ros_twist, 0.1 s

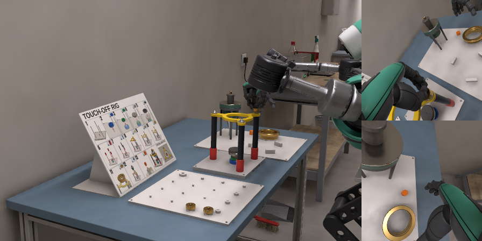R 562 -453 122, -27 18 -94, 78 -53 -33, 96, tips 15 -25 116, 21 119 116, 4 120 117, -12 120 114, -28 115 94. L 477 -80 221, 1 0 -100, -87 49 -1, 0, tips 22 -49 116, 22 -64 128, 6 -63 126, -10 -42 59, -22 -41 53. Base. Camera -88 1592 587, 46 -86 -24, -88 -47 1

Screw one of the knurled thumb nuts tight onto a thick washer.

right_twist: {linear: {x: 0.000, y: 0.000, z: 0.000}, angular: {x: 0.00, y: 0.00, z: 0.00}}
right_gripper: {position: 0.096}
right_thumb: {thumb_x: 0.000, thumb_y: 0.000, thumb_z: 0.000}
right_index: {index_x: 0.000, index_y: 0.000, index_z: 0.000}
right_middle: {middle_x: 0.000, middle_y: 0.000, middle_z: 0.000}
right_ring: {ring_x: 0.000, ring_y: 0.000, ring_z: 0.000}
right_little: {little_x: 0.000, little_y: 0.000, little_z: 0.000}
left_twist: {linear: {x: 0.000, y: 0.000, z: 0.000}, angular: {x: 0.00, y: 0.00, z: 0.00}}
left_gripper: {position: 0.045}
left_thumb: {thumb_x: -0.007, thumb_y: 0.044, thumb_z: 0.002}
left_index: {index_x: 0.000, index_y: 0.000, index_z: 0.000}
left_middle: {middle_x: 0.000, middle_y: -0.019, middle_z: -0.002}
left_ring: {ring_x: 0.000, ring_y: 0.000, ring_z: 0.000}
left_little: {little_x: 0.000, little_y: 0.000, little_z: 0.000}
cmd_vel: {linear: {x: 0.000, y: 0.000}, angular: {z: 0.00}}
